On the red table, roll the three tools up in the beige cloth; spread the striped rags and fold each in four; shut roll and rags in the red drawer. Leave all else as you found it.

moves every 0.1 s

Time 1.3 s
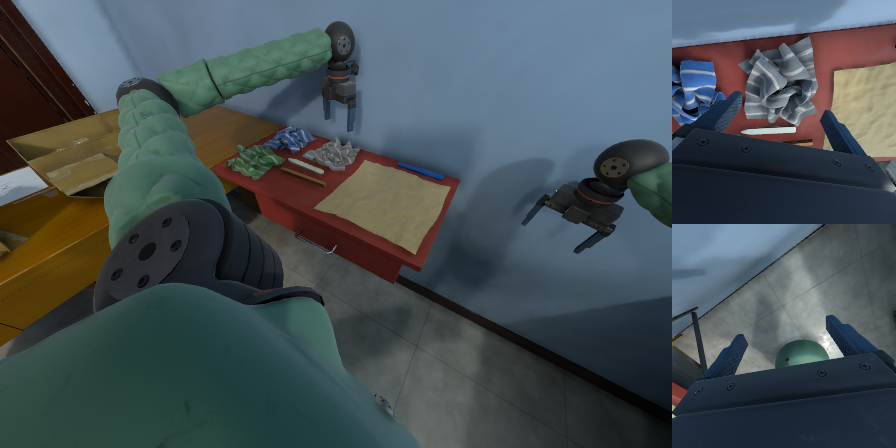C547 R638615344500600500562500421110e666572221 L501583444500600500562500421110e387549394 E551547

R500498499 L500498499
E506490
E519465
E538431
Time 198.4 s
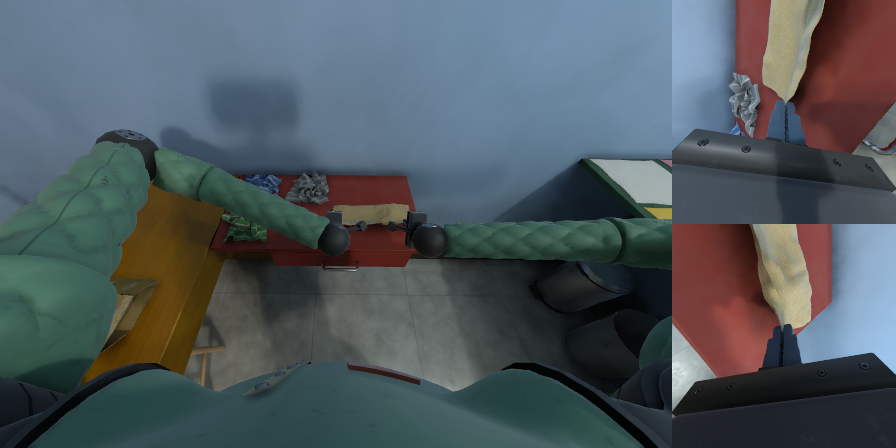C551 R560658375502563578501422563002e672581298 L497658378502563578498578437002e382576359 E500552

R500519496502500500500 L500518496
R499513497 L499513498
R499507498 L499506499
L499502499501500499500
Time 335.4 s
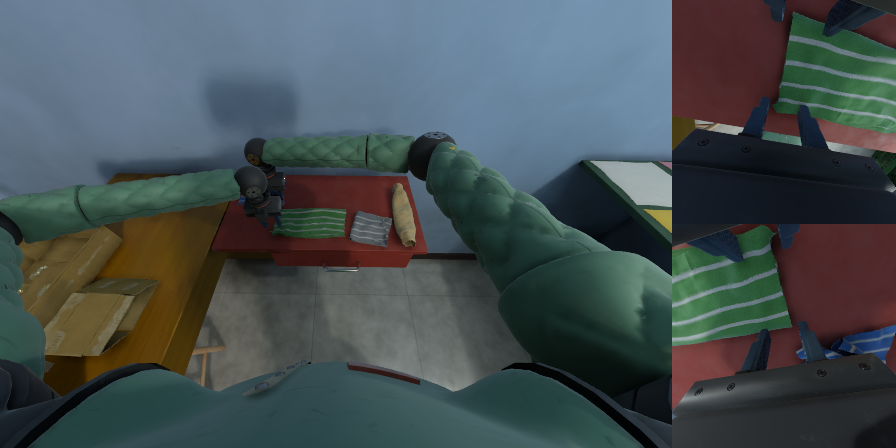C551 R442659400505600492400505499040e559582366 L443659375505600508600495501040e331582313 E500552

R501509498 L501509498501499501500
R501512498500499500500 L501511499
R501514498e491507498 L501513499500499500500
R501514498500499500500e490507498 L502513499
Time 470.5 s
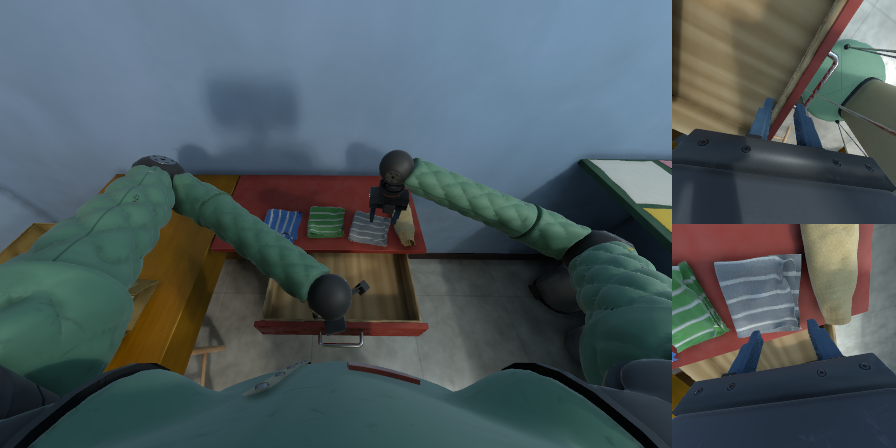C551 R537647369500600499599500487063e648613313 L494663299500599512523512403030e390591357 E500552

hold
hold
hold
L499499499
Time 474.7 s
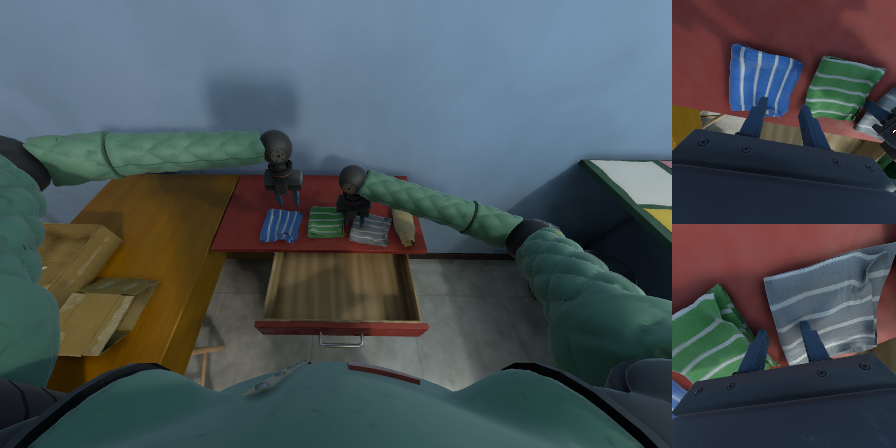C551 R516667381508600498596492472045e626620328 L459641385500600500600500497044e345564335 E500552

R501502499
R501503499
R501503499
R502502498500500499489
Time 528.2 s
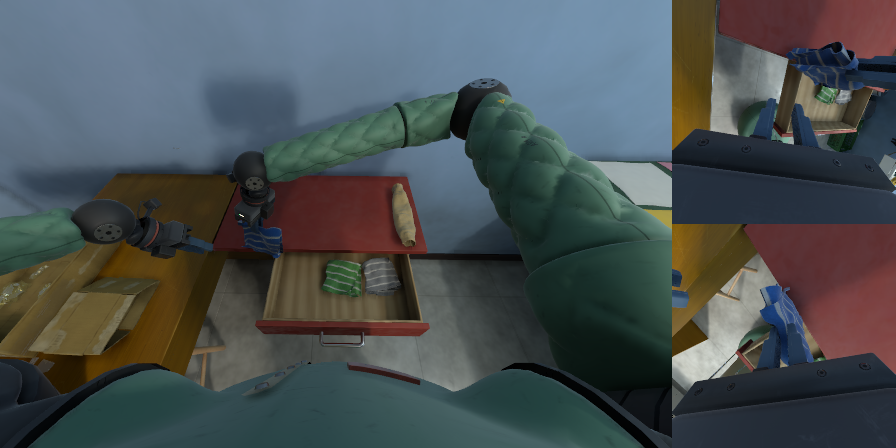C551 R439635354476597499543511590011e575556370 L409633336542587525590457498024e302548236 E500552

R497498488496516503500e498508500
R497501488496516503500e498510500
R497501488496516502500e498511500
R497499489496516502500e495513499
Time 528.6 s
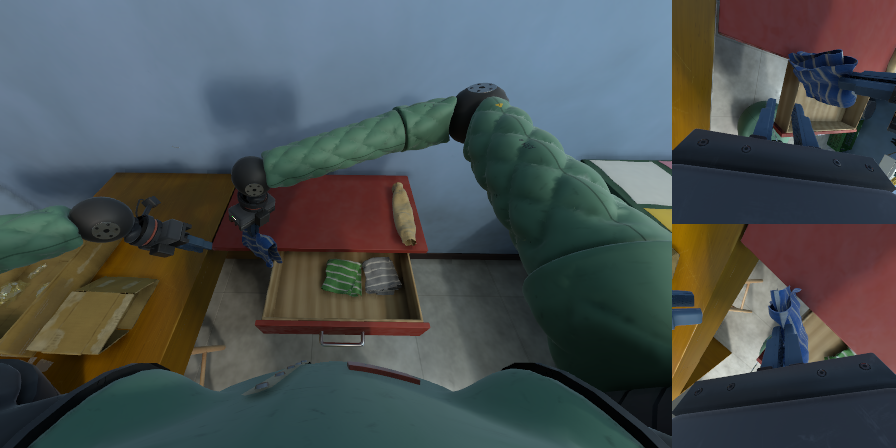C551 R437635349473596499562518577004e575558370 L409632336542587525590457498024e302548236 E500552

R498500490496517502500e497513499
R498502490496517502500
R498502491496516503500
R498502491495516503500
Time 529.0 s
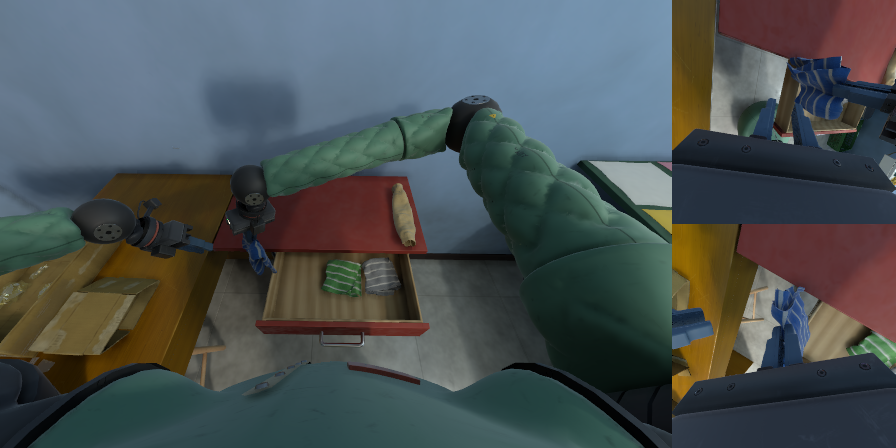C551 R436637345470595501577524559004e575564369 L409633336542587525590457498024e302548236 E500552

R498503491494516503500
R498503491494516503500
R498504492494516503500
R498506492494516503500e499519497
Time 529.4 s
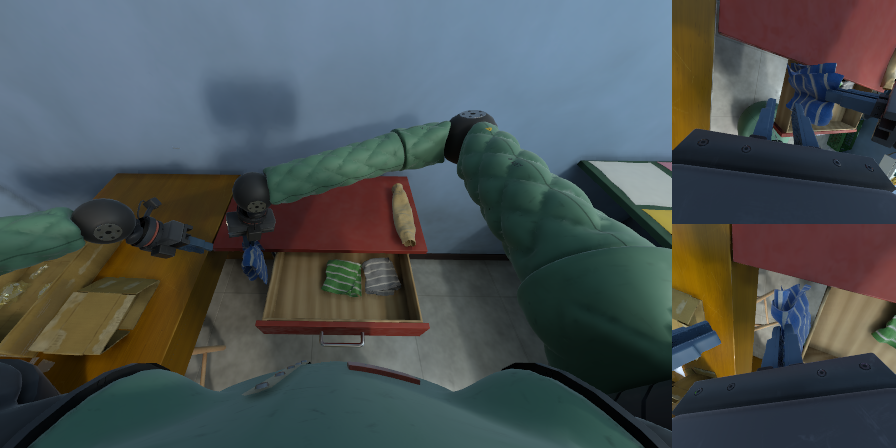C551 R435639342466594500588532537004e576571368 L409633336542587525590457498024e302548236 E500552

R498506492494516504500e501517497
R498507492494516504500e501520496
R499507493494516503500
R499507493494515503500
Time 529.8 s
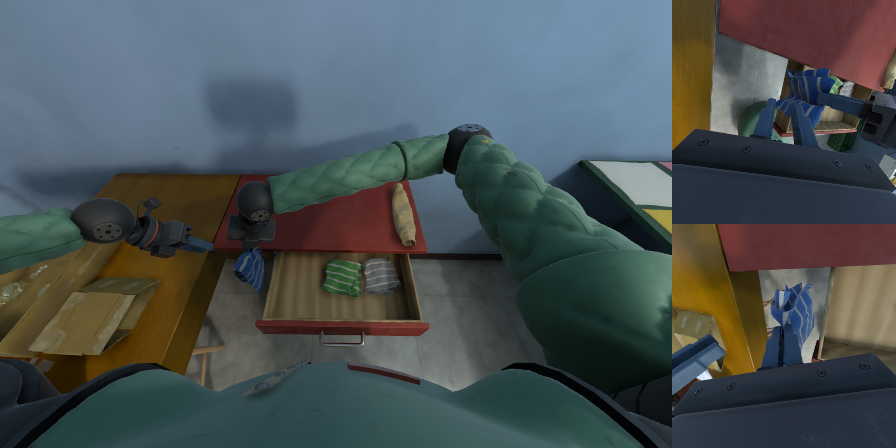C551 R434642340462592500592538512004e577579367 L409633336542587525590457498024e302548236 E500552

R499505495496512502500
R500504496497509502500
R500502498498505501500
hold
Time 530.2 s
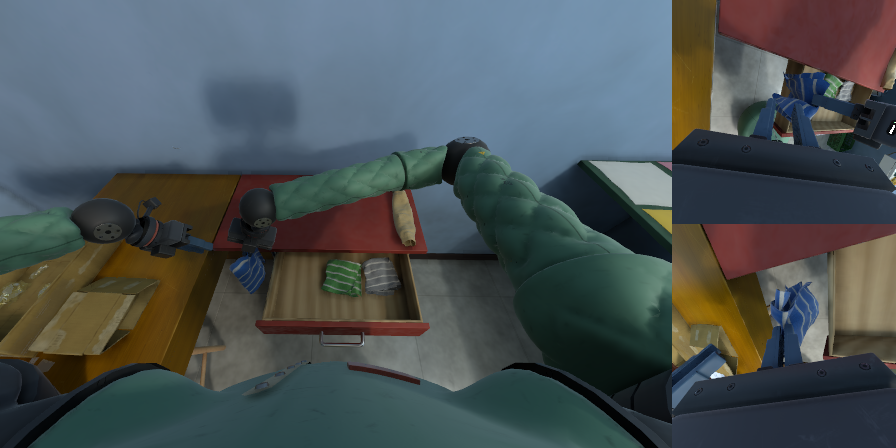C551 R433644338459591501591541498004e578585365 L409633336542587525590457498024e302548236 E500552

hold
hold
hold
hold
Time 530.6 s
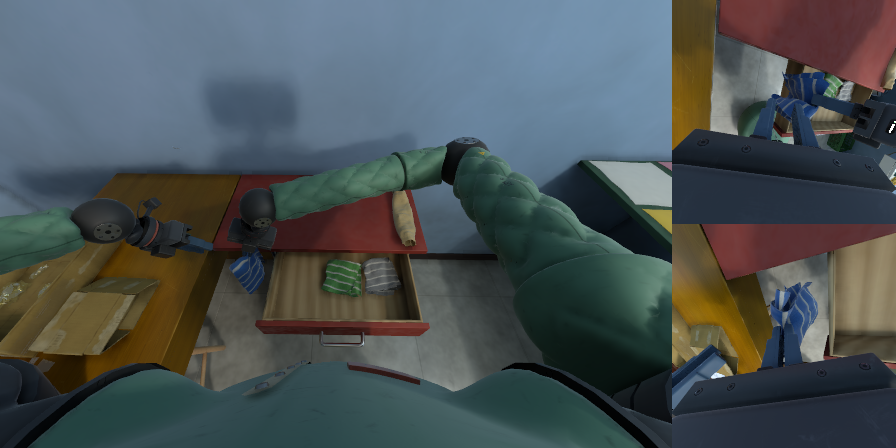C551 R433644338459591501591541498004e578585365 L409633336542587525590457498024e302548236 E500552

hold
hold
hold
hold
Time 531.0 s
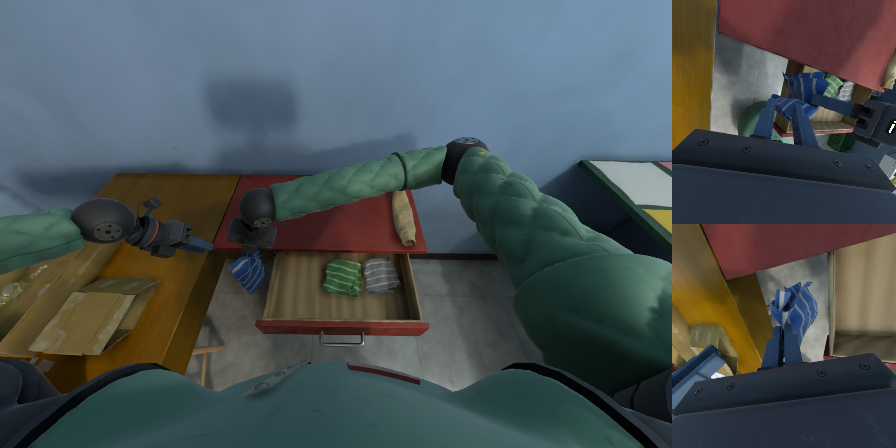C551 R433644338459591501591541498004e578585365 L409633336542587525590457498024e302548236 E500552

hold
hold
hold
hold
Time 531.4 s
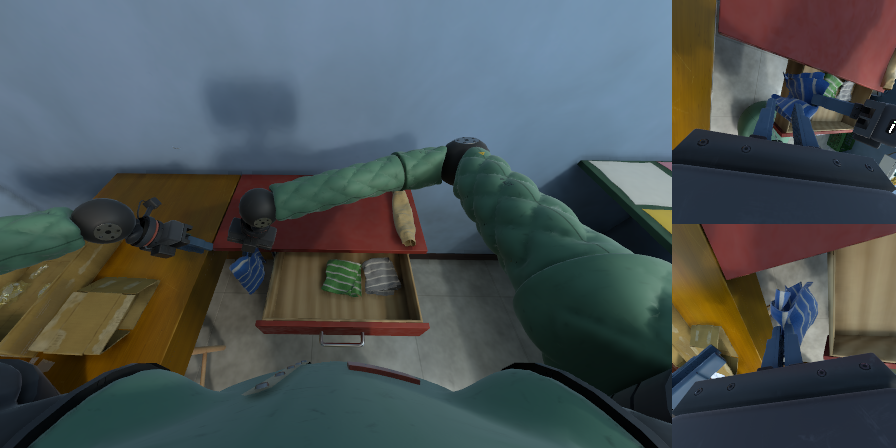C551 R433644338459591501591541498004e578585365 L409633336542587525590457498024e302548236 E500552

hold
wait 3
R501502499500501501500
R501507499500501502500
R501513499500500503500
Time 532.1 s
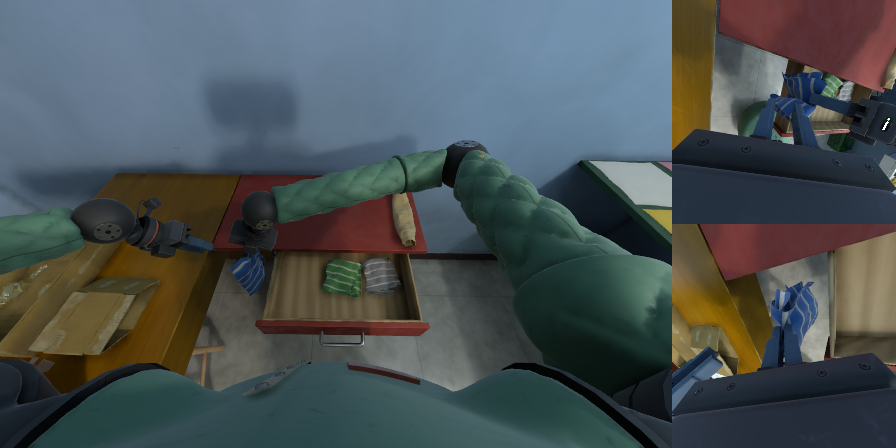C551 R433647338458591501591542497004e579586364 L409633336542587525590457498024e302548236 E500552

R501516499501500504500e504514495
R502517499501500505500
R504517498500500505500
R510513498500500505500
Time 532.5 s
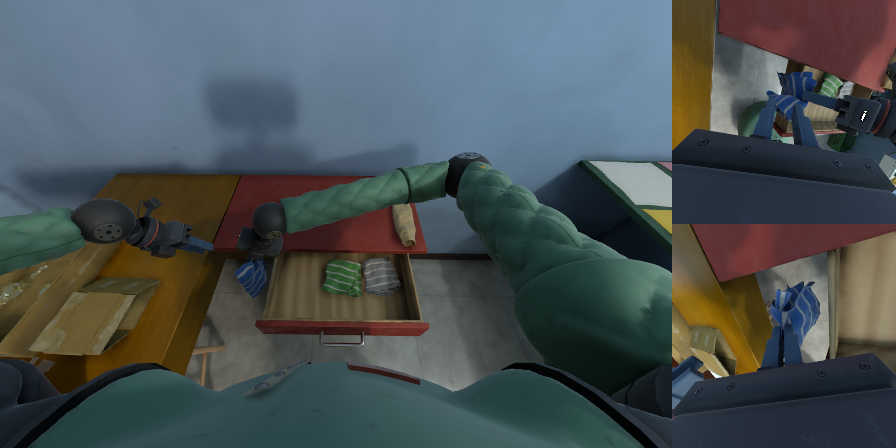C551 R434654338452588501588548497004e583593362 L409633336542587525590457498024e302548236 E500552

R516509499500500505500
R519505499500500504500
R519505499500500504500e522505493
R519505498500500504500
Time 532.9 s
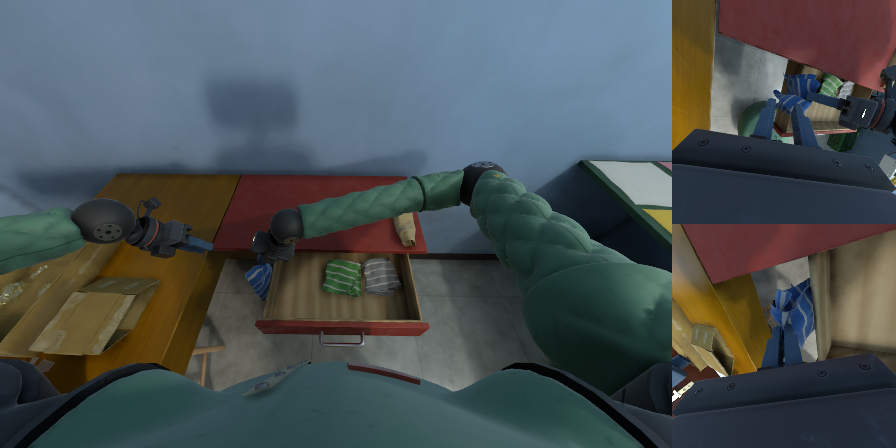C551 R441657338447585501585553498004e592597358 L409633336542587525590457498024e302548236 E500552

R519506500500500504500
R518507499500500503500
R517509499500500503500
R516510499500500503500
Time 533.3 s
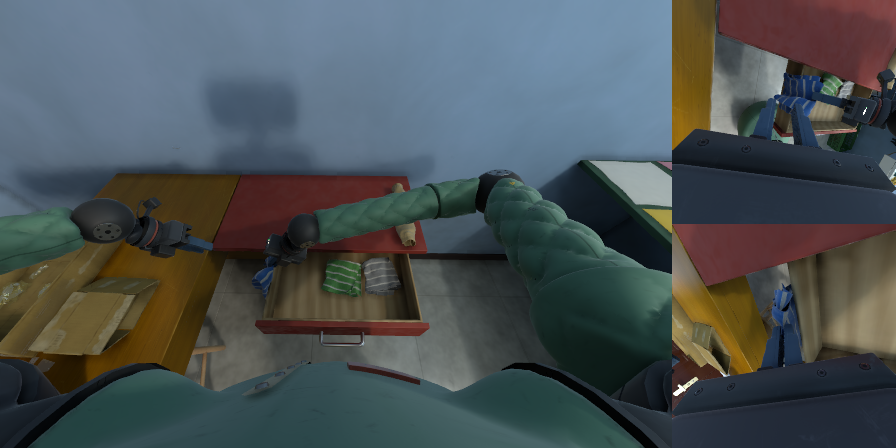C551 R448661338443582501582557498004e602600354 L409633336542587525590457498024e302548236 E500552

R516511499500500504500
R516511499500500504500e519506490
R516512498501500504500e518505490
R515512499501500503500e516507489
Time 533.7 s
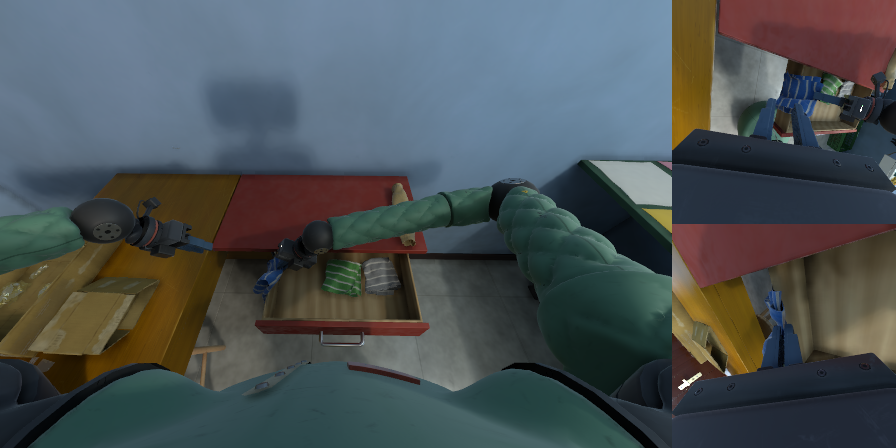C551 R454666338439579502579561498004e611603349 L409633336542587525590457498024e302548236 E500552

R515513499501501503500e516509488
R514513500502502503500 L501499499
R513514501502502503500
R512514502502502503500
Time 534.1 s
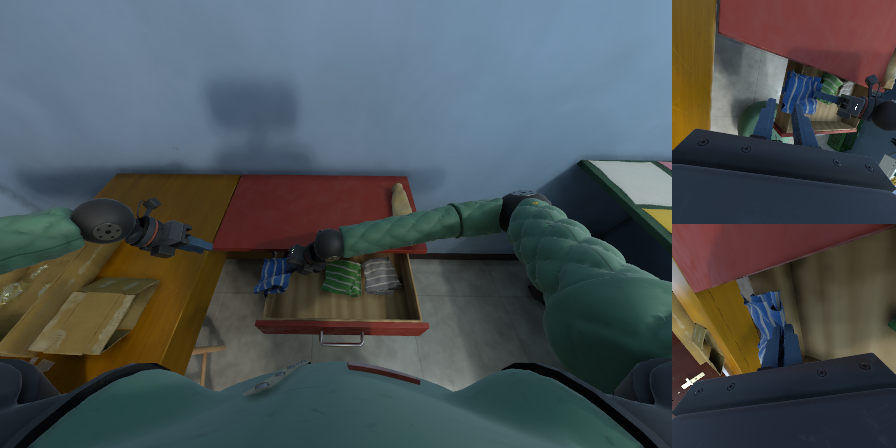C551 R459672338436576505576565498004e618608343 L409633336542587525590457498024e301548236 E500552

R512514501502502503500
R513515502503502503500
R513514502503502502500
R513514504503502502500
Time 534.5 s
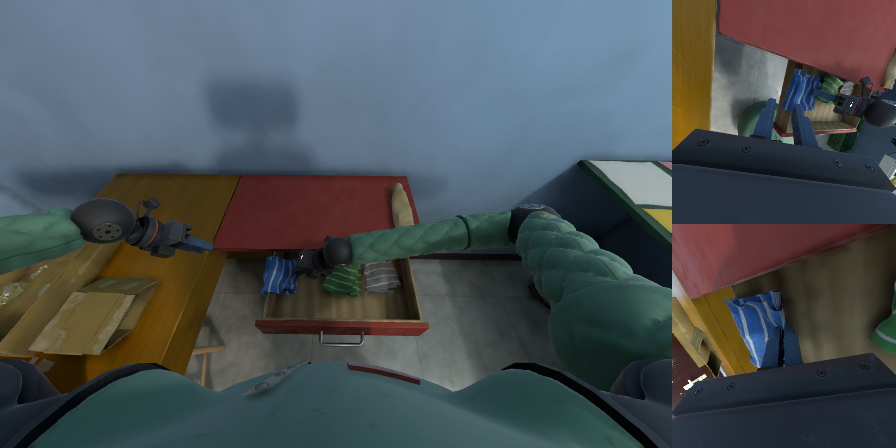C551 R464679339433574510574567498004e624613336 L409633336542587525590457498024e301548236 E500552

R512514504503502502500e510507489
R512514506503502502500
R512514506502503502500
R511515506502502502500
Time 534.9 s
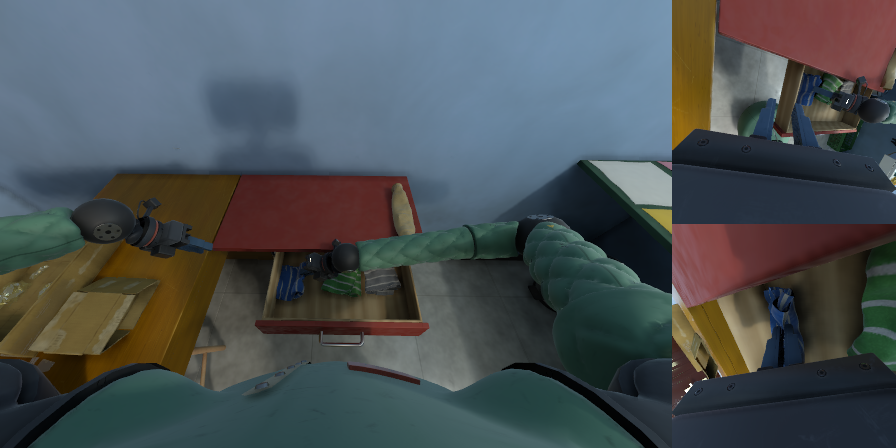C551 R469685342432572514572569498004e629617330 L409633336542587525590457498024e301548236 E500552

R510515505502501503500
R510515504501501504500
R510515503500501505500
R507512502500500504500
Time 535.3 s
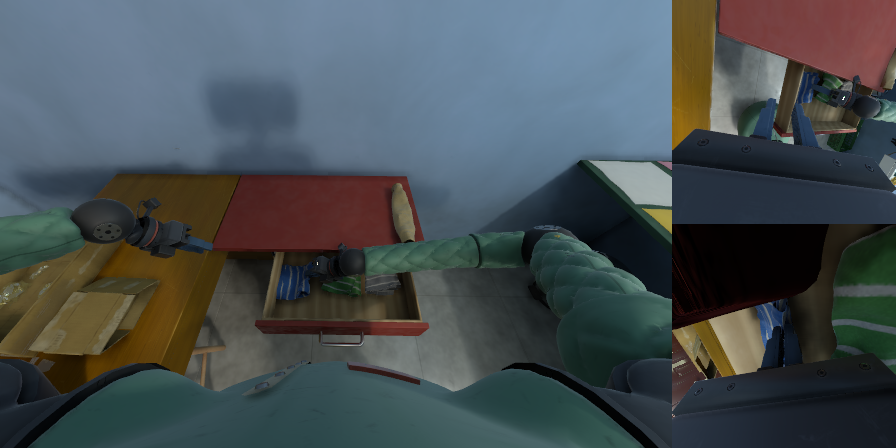C551 R473692344428567516568573498004e633620325 L409633336542587525590457498024e301548236 E500552

R505508502500500503500
R503504501
hold
hold
hold
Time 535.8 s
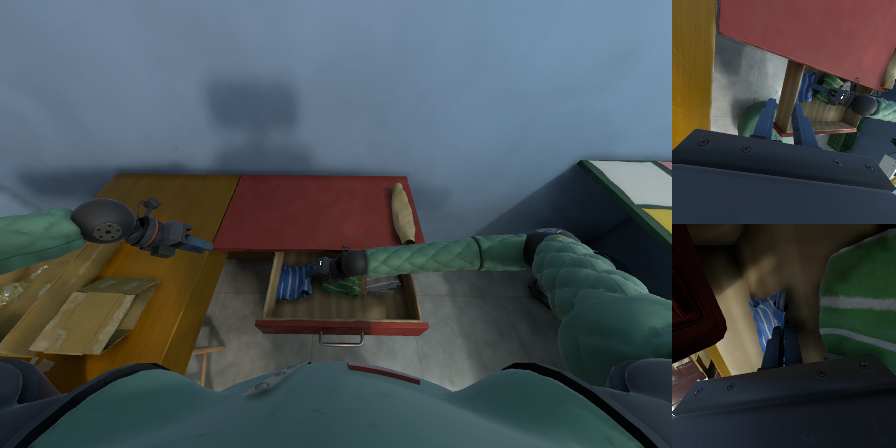C551 R474694345427566516567574498004e634621323 L409633336542587525590457498024e301548236 E500552

R501498499503499501500e498497504
R502498499505497501500e500496503
R503497500508495501500
R504497500510493502500
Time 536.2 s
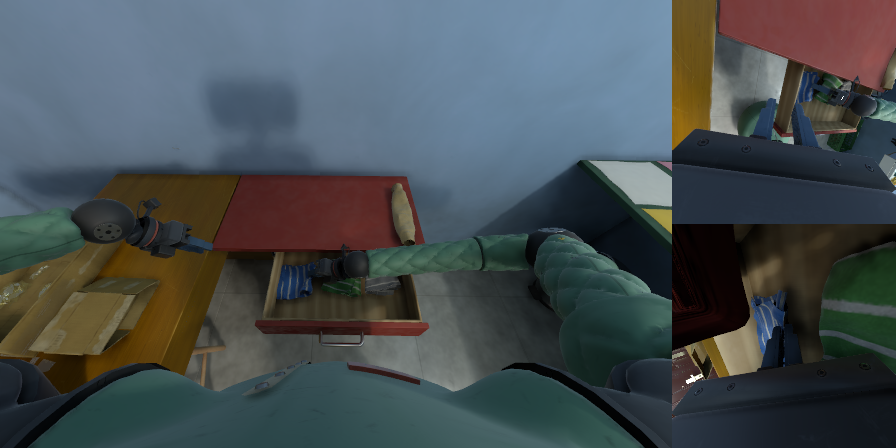C551 R474693345425564518566575508004e635620323 L409633336542587525590457498024e301548236 E500552

R504497500511493502500
R505497501511493502500
R505497501511493502500
R505497501511493502500
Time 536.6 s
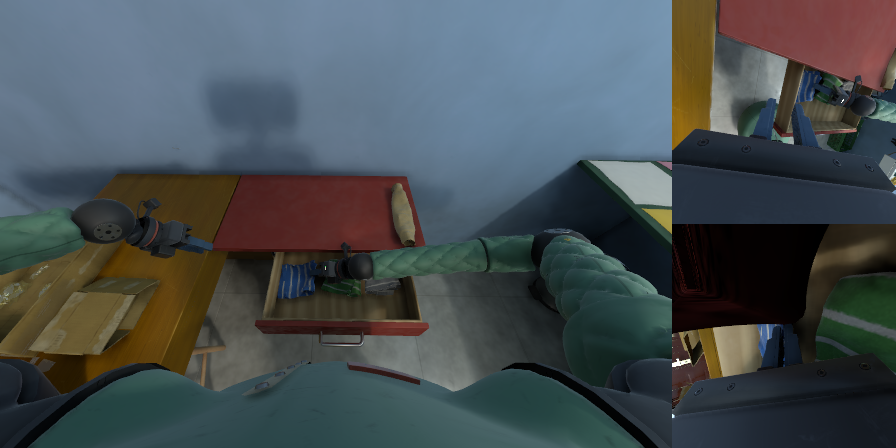C551 R476693345422559519562574526004e637619321 L409633336542587525590457498024e301548236 E500552

R503497499509494502500
R503498499506496502500
R502499499503498501500
hold
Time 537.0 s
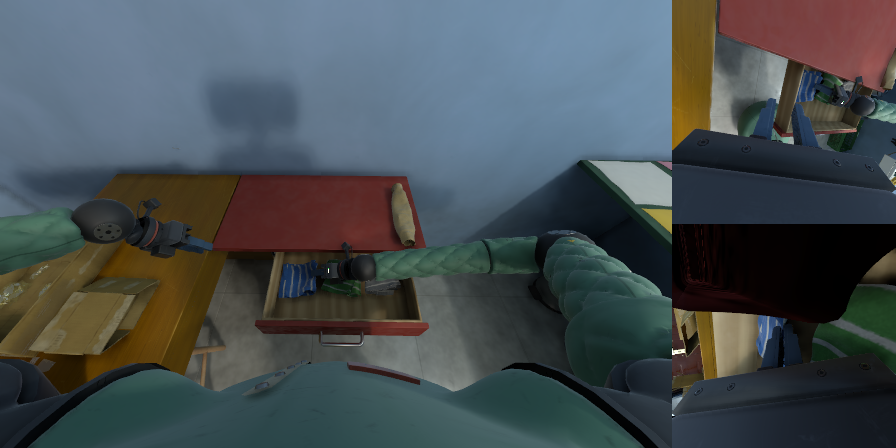C551 R477692345420556520559572535004e639619320 L409633336542587525590457498024e301548236 E500552

hold
hold
L504499499501503502500
L508501499502506504503
L513503499502510506500
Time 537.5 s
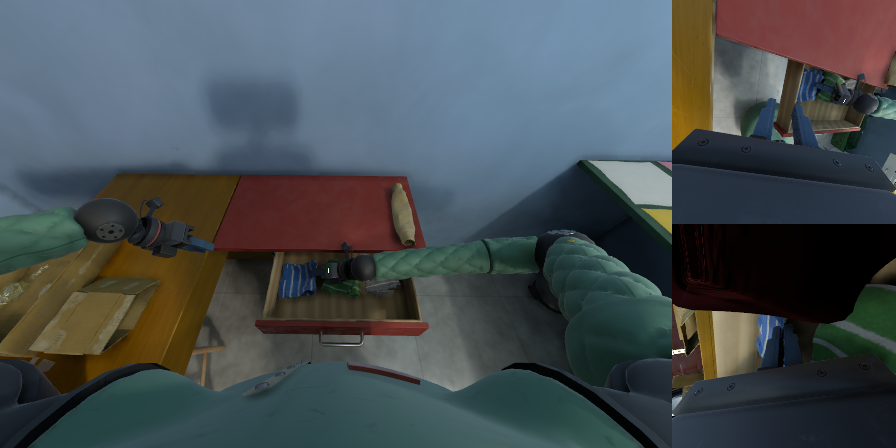C551 R477692345420556520559572535004e639619320 L410634336541588524591459494025e301549238 E500552

L516504500502513507503
L518505500502515508500
L518506499503515508500
L517506498503514508500
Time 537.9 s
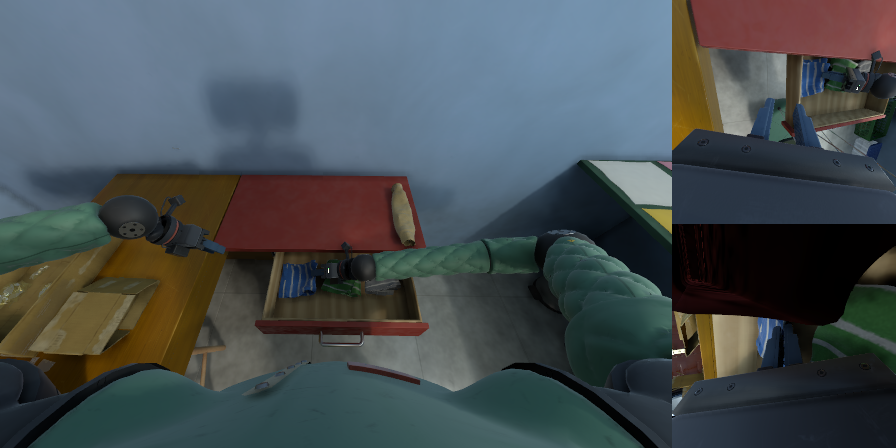C551 R477693345420556520559572535004e639619320 L416636336536591520592469474028e302555249 E500552

R500498499 L518507498503515508503
L519507499502515507500
L519508499502515507500
L518509498502515507500
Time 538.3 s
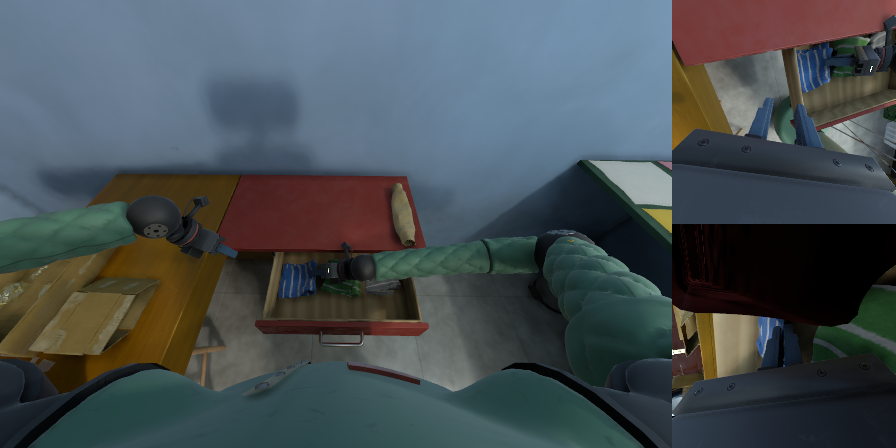C551 R477692345420556520559572535004e639619320 L423640336530594516587480454031e304561261 E500552

L519510497501516506500
L519511498501516506500
L519512498501516506504
L519512498501516506500
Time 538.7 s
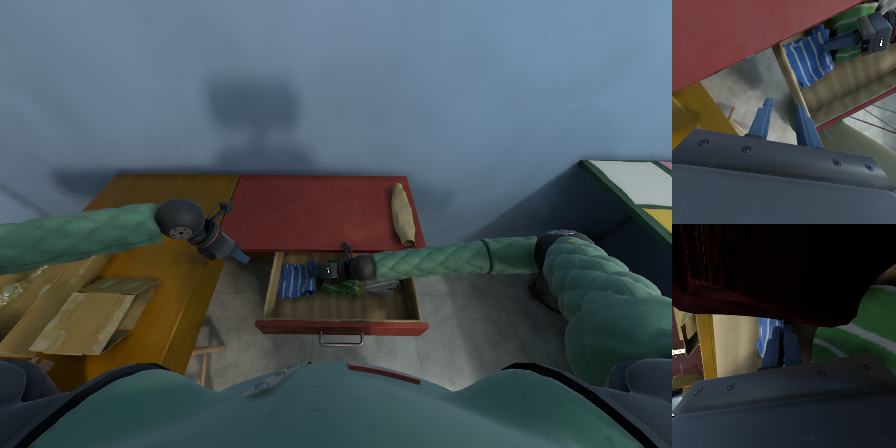C551 R477692345420556520559572535004e638619320 L431645335525596511575488435034e307568273 E500552

L520513498501515506500
L520514498502515506500e516517536
L520515498502516507500
L519515499501516507500
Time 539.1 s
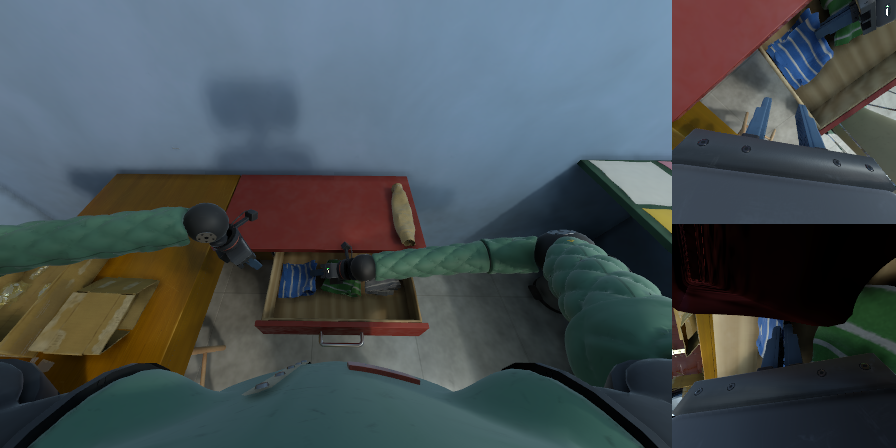C551 R476692345420556520559572535004e638619320 L439651335518598509559496420035e313575287 E500552

L519516499501515506503
L519517498501515506500
L518518498501516506504
L519520498500516505500
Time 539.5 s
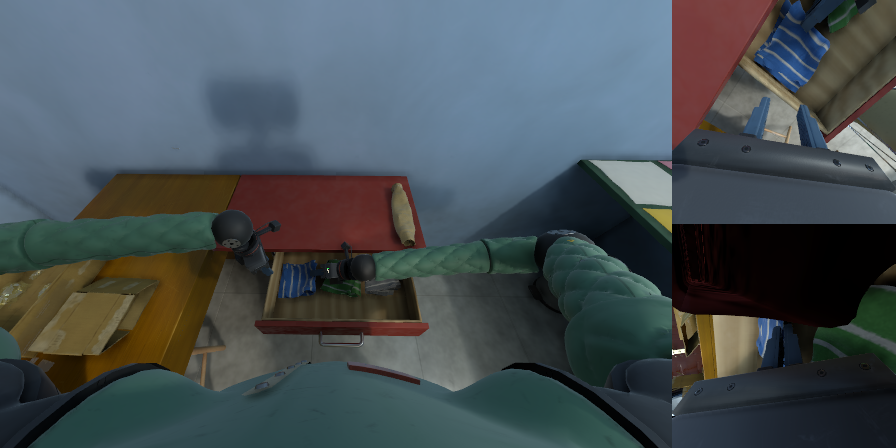C551 R476692345420556520559572535004e638619320 L446659334511599506540501408039e320583299 E500552

L519522498499516505500
L519524498498516505500
L519526498498515505500e524517529
L519529498499516505500e526517529
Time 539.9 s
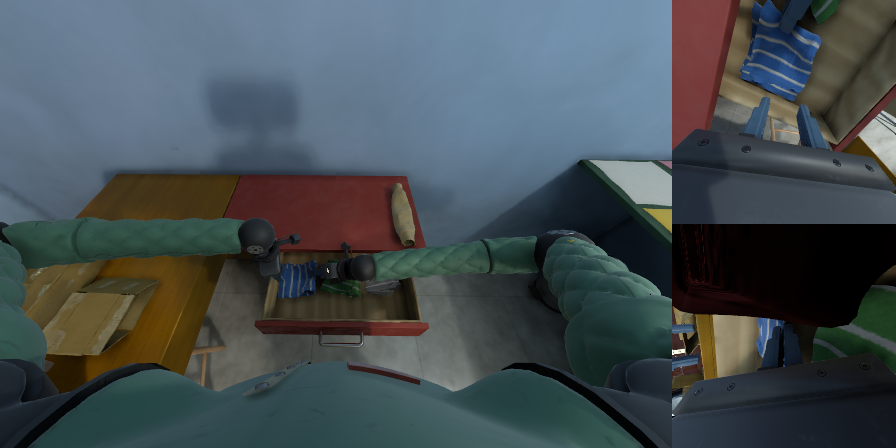C551 R476692345420556520559572535004e638619320 L454670334506600502518501402039e330591310 E500552

L518528499499515505500e526516527
L515523499499512504500
L511516499499509503500
L506508498
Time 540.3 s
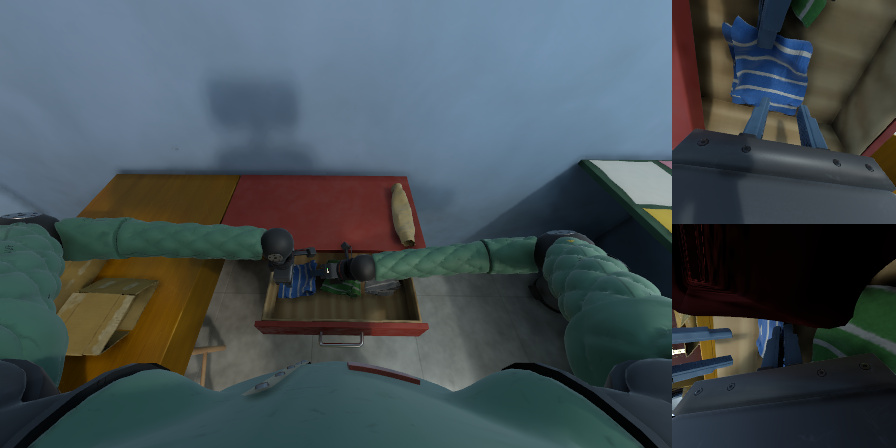C551 R476692345420556520559572535004e638619319 L460680333500600500500500400039e338597318 E500552

L502502499500502500500
hold
hold
L502503499
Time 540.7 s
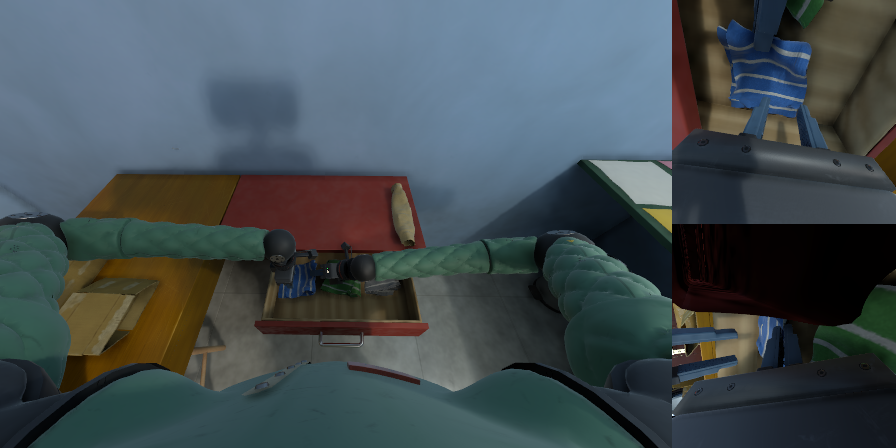C551 R476692345420556520559572535004e638619319 L460681333500600500498500400039e339597319 E500552

L504507500
L506513500
L506517500
L506520499
